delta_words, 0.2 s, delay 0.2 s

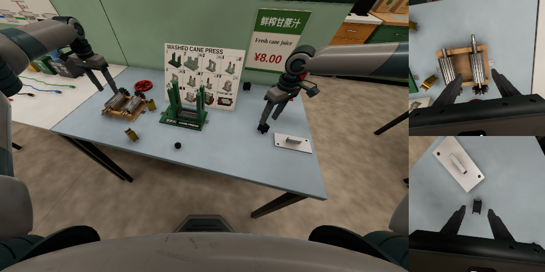R 296 452 441, 0 100 0, -89 0 -45, 63. L -503 420 625, 0 100 0, -97 0 25, 82. Base. Head 0 52. Camera 1379, 0 80 61, 100 0 0

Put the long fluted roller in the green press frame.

R right 0 L left 2 down 33 away 3 cw 1 B500500500
